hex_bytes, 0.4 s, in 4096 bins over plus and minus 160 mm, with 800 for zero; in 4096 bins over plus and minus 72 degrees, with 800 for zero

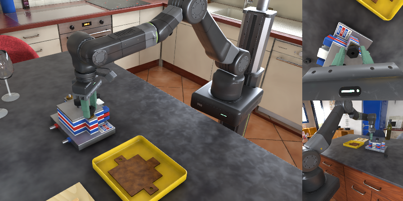R -187 507 735, 0 100 0, -25 0 -97, 42. Base. Camera 628, 2 53 85, 100 -4 0

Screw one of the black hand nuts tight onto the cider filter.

7F88027FF7F67FE7B3FFF800800800
